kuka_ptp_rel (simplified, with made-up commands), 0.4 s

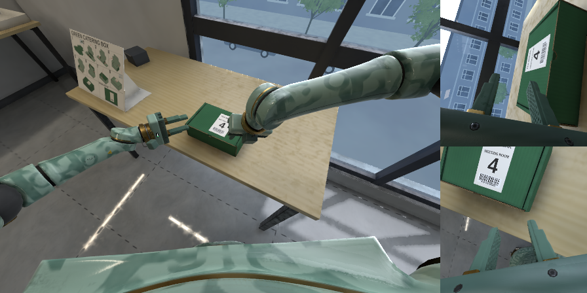R joints 104 33 -112 122 82 -75 121, 451 -85 963, 37 16 -91, -1 -99 -17, 40. L joints 50 45 -69 85 -23 32 -25, 552 104 934, 42 -90 -12, -12 8 -99, 40. Torso joints 341. Base. Camera 137 -4 1366, 57 -3 -82, -6 -100 0

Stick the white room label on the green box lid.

END
